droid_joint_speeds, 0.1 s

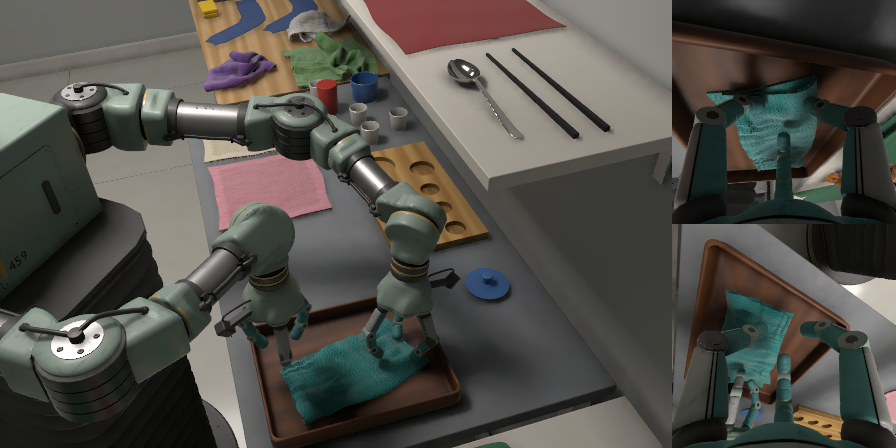R joints 90 1 -93 86 -124 106 101, 468 80 99, 0 0 -100, -64 77 0, 44, tips 0 -30 147, 26 15 146, -26 15 147. L joints 86 27 -99 58 -101 88 -9, 622 192 36, -4 -22 -97, 98 -18 0, 51, tips 0 33 146, 29 -17 146, -29 -17 146. Torso joints 329. Base. Camera 864 -454 899, -35 67 -65, 91 42 -6

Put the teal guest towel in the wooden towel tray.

[0.00, 0.00, 0.00, 0.00, 0.00, 0.00, 0.00, 0.69, 0.000, 0.000, 0.000, 0.000, 0.000, 0.000, 0.000, 0.000, 0.000, 0.01, 0.02, -0.01, 0.03, -0.03, 0.00, 0.14, 0.73, 0.000, -0.052, -0.024, -0.091, 0.058, -0.032, 0.081, 0.048, -0.036, 0.000, 0.000, 0.000, 0.00]
